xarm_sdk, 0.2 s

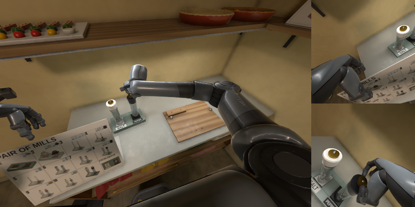R 633 -9 242, 1 0 -100, 93 36 1, 13, tips 17 25 107, 26 66 109, 6 44 65, -13 42 58. L 433 356 337, -34 -9 -94, -90 -26 35, 59, tips 17 -9 124, 27 -85 125, 6 -85 125, -16 -85 121. Base. Head -16 47. Camera 127 -22 684, 66 -19 -73, -28 -96 0
right.set_servo_cartesian([632.8, -9.2, 241.6, 179.6, 0.2, 111.0])
right.set_gripper_position(119)
right.move_thumb(17.2, 25.1, 107.5)
right.move_index(25.7, 65.9, 108.9)
right.move_middle(5.6, 44.2, 65.5)
right.move_ring(-13.4, 41.9, 58.0)
left.set_servo_cartesian([433.5, 355.9, 336.7, 159.6, 0.6, -74.1])
left.set_gripper_position(526)
left.move_thumb(16.6, -8.8, 123.9)
left.move_index(27.0, -84.5, 124.8)
left.move_middle(5.6, -84.9, 124.7)
left.move_ring(-16.0, -85.0, 120.7)
base.move(0.0, 0.0, 0.0)
head.move(-16.0, 47.0)

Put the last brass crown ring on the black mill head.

right.set_servo_cartesian([633.7, -10.3, 241.5, 179.6, 0.1, 111.0])
right.set_gripper_position(0)
right.move_thumb(17.5, 26.8, 106.4)
right.move_index(25.7, 60.7, 106.8)
right.move_middle(5.6, 44.1, 65.8)
right.move_ring(-13.2, 41.1, 58.7)
left.set_gripper_position(530)
left.move_thumb(16.7, -8.5, 123.8)
left.move_index(27.1, -84.7, 124.8)
left.move_middle(5.6, -85.1, 124.7)
left.move_ring(-16.1, -85.2, 120.7)
base.move(0.1, 0.0, 0.0)
